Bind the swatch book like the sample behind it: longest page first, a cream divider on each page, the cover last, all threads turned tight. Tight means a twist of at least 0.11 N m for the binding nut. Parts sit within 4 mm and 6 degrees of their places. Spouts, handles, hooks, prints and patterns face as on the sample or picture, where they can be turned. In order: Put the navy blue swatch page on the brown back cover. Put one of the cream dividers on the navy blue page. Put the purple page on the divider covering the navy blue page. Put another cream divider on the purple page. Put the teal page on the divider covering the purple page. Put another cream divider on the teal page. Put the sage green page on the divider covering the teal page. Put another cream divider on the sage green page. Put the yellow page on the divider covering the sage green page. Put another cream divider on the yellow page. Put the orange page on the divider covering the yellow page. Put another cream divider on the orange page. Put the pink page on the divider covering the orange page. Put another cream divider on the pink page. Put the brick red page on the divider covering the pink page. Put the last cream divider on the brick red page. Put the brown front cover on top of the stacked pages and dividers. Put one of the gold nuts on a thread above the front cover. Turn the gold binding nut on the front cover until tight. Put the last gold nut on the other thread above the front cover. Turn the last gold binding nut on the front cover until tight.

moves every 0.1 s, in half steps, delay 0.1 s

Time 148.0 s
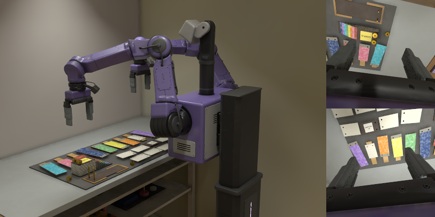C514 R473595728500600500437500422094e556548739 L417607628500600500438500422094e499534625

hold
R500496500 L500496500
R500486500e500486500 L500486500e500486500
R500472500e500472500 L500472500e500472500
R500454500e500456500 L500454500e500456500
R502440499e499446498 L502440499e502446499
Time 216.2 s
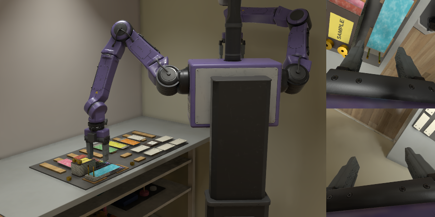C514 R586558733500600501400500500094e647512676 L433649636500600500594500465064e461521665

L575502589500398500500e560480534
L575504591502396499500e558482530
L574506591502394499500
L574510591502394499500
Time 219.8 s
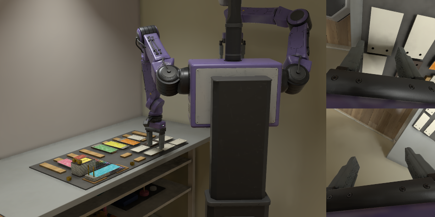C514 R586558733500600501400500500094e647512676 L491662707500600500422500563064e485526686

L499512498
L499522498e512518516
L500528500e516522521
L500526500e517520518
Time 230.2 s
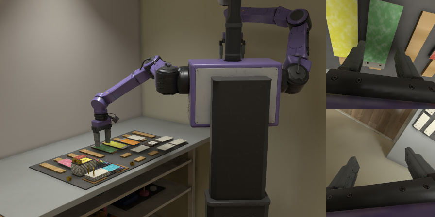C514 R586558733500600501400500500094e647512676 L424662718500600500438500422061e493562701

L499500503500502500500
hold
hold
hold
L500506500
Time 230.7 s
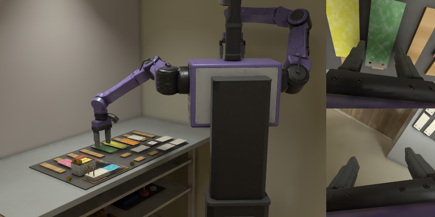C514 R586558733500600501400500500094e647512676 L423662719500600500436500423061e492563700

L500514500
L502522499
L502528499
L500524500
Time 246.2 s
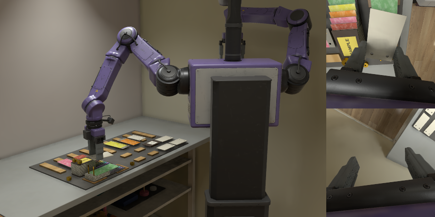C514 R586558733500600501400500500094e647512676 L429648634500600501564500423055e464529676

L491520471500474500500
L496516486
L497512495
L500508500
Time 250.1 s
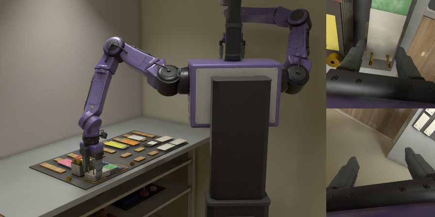C514 R586558733500600501400500500094e647512676 L427662628500600500579500438064e452538669

L502452499
L501432502
L502424508500504500500
L504430518500508500500e554462530
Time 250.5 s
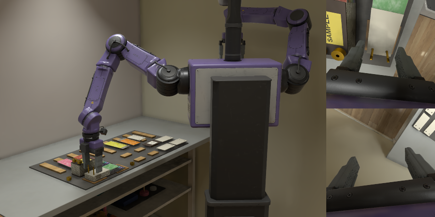C514 R586558733500600501400500500094e647512676 L427658628500600500578500438064e455535670

L511452541500520500500e556470535
L516472568500532500500e561478540
L524488604500548500500e570480547
L531496631500560500500e583482550
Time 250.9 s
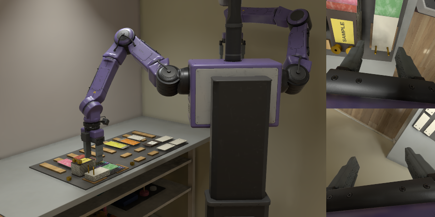C514 R586558733500600501400500500094e647512676 L428648633500600500573500432064e463529675

L535502651500570500500e591486552
L540508660500576500500e592494550
L540516667499578498500e588504547
L540524667499578498500e582514543
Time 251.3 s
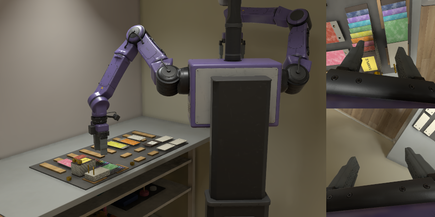C514 R586558733500600501400500500094e647512676 L432647651500600500550500414064e477527683

L539530669500578500500e575524542
L541534668502578499500e567532539
L541536668502578499500e562540537
L541536668502578499500e556546535
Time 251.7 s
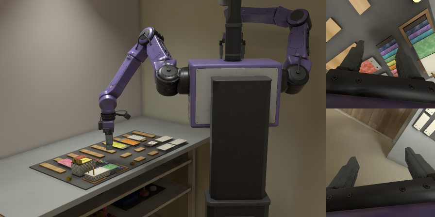C514 R586558733500600501400500500094e647512676 L439652680500600499505499400064e490530691

L540536665502576499500e548552533
L538536657502572499500e540554530
L533534637502564499500
L528530613500552500500
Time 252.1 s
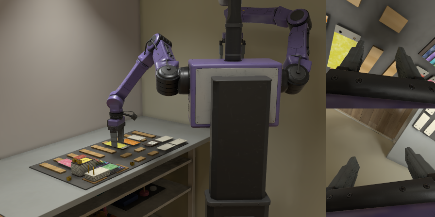C514 R586558733500600501400500500094e647512676 L445657706500600500464500407064e498538696

L519522579500536500500
L512516550502522499500
L505508524502512499500
hold
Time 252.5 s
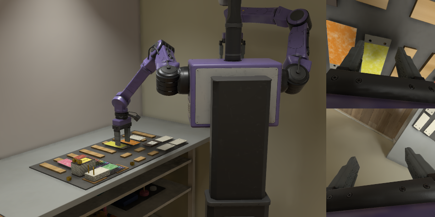C514 R586558733500600501400500500094e647512676 L449661721500600499443499418064e501544699

hold
L500500500
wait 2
L500506500
L502514499
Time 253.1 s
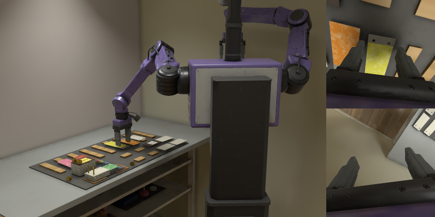C514 R586558733500600501400500500094e647512676 L449662723500600500441500419064e500545699

L502522499
L502528499
L500524500
L500518500
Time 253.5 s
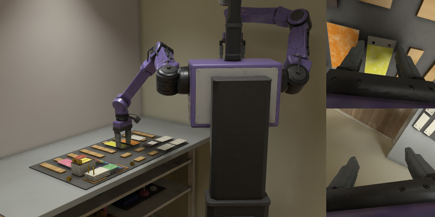C514 R586558733500600501400500500094e647512676 L449664723500600500441500419064e499547699

hold
hold
hold
L500500500500500500484
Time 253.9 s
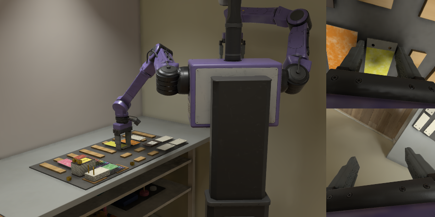C514 R586558733500600501400500500094e647512676 L449667723500600500441500419064e499548699

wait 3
L500500500500500500492
hold
hold
L500490500
L499478498e512484497
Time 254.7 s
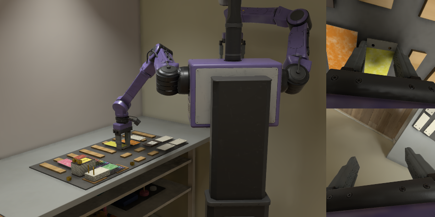C514 R586558733500600501400500500094e647512676 L449667723500600500441500419055e499548699

L498460490500504500500e514472493
L496450478500510500500
L491452451500524500500
L484462424500538500500
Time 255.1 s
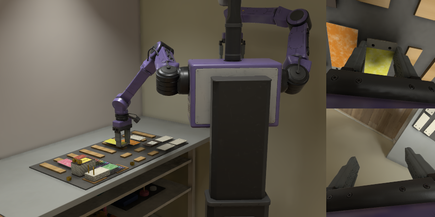C514 R586558733500600501400500500094e647512676 L449662722500600500440500420055e500545699

L472470389500554500500e463442473
L466476361500566500500e446438465
L461476342498576501500
L463478332498582501500
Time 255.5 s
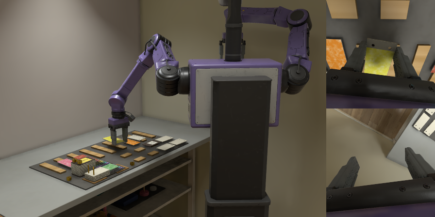C514 R586558733500600501400500500094e647512676 L445657707500600501422500437055e496536695

L462476328498584501500e407440433
L463478325498584501500e403446424
L463478325498584501500e405452414
L463478325498586501500e405458405
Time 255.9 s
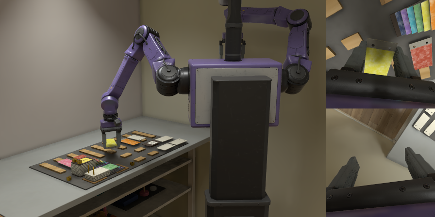C514 R586558733500600501400500500094e647512676 L439653681500600501403500476055e481526685

L463478325498586501500e410464398
L463478327498584501500e418472395
L466480333498582501500e430480398
L467484343498576501500
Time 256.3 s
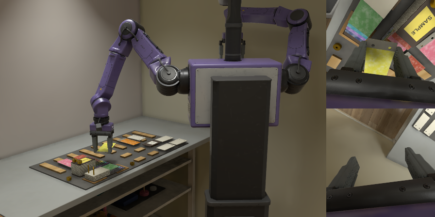C514 R586558733500600501400500500094e647512676 L433649654500600501402500522055e467519669

L471490368498564501500
L478500396498550501500
L484512432498534501500
L490522460e468512460
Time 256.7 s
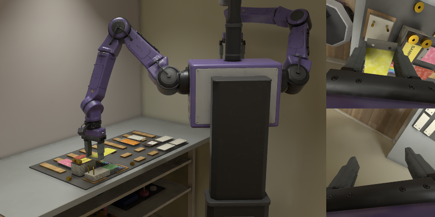C514 R586558733500600501400500500094e647512676 L428648632500600501417500555055e458518655

L494524483e474512468
L497520493e482510475
L499512498500502500500e490506483
L500506500
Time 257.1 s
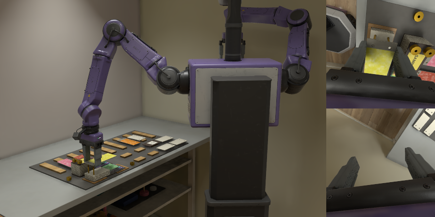C514 R586558733500600501400500500094e647512676 L427651628500600500421500562055e454519649

hold
hold
hold
L500502500
L500504500
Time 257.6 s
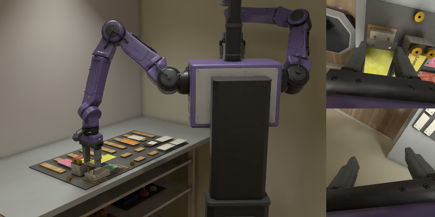C514 R586558733500600501400500500094e647512676 L427652628500600500422500562055e453520648

L500506500
L500508500
L500510500e491504486
L500512500e491506485
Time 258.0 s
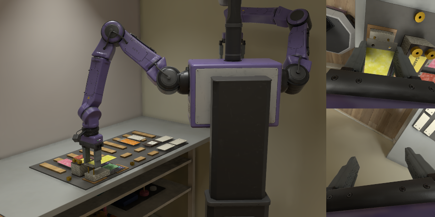C514 R586558733500600501400500500094e647512676 L427653627500600500422500562055e452520648

L500514500e490506483
L499514498e489508485
L500514500e489508485
L500514500e489508485
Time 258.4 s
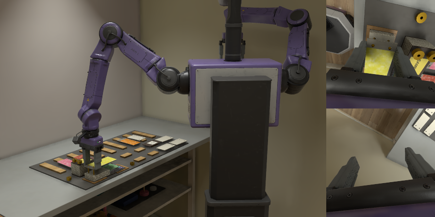C514 R586558733500600501400500500094e647512676 L427655628500600500422500562055e451521645

L502514499e491506485
L500514500e491508486
L500514500e490510487
L499514498e490510487
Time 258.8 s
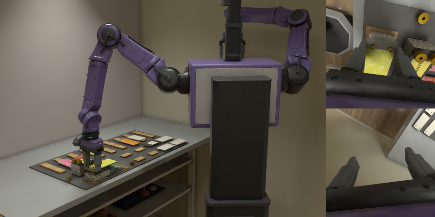C514 R586558733500600501400500500094e647512676 L427657628500600500422500562055e449523643

L500514500e490510487
L500514500
L500514500
L502514499
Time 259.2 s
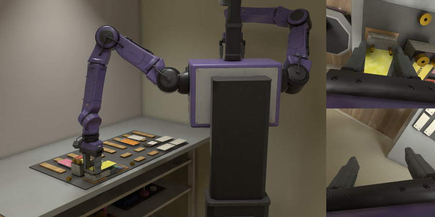C514 R586558733500600501400500500094e647512676 L427660628500600500422500562055e448524641

L500512500500500500510
L500508500500500500509
hold
hold
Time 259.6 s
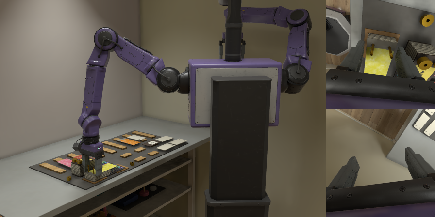C514 R586558733500600501400500500094e647512676 L427661627500600500422500562064e446526640

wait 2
L502490499
L502476499
L500452500
L501432502
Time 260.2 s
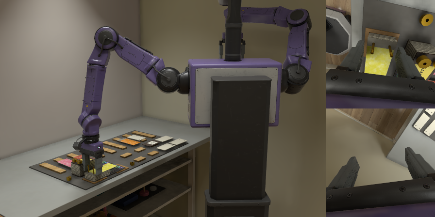C514 R586558733500600501400500500094e647512676 L427660627500600500422500562064e447525640

L505428511
L509434524
L516456552
L522474580
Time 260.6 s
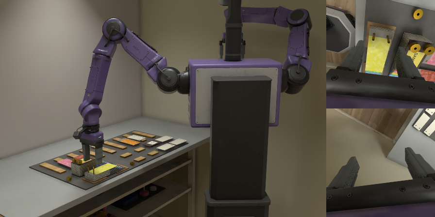C514 R586558733500600501400500500094e647512676 L428649629500600500422500562064e454517646

L533490617
L543498643e559494589
L556502662e570500602
L565504666
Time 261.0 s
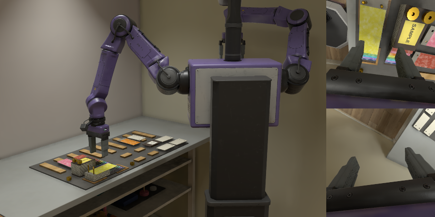C514 R586558733500600501400500500094e647512676 L432647647500600500422500562064e462514656

L573508667
L580512661
L587518653e595520586
L597522647
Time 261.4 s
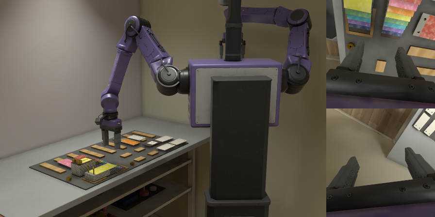C514 R586558733500600501400500500094e647512676 L443648673500600499422500562064e475516672

L609526639
L617528633
L626528624
L634528616e620534543
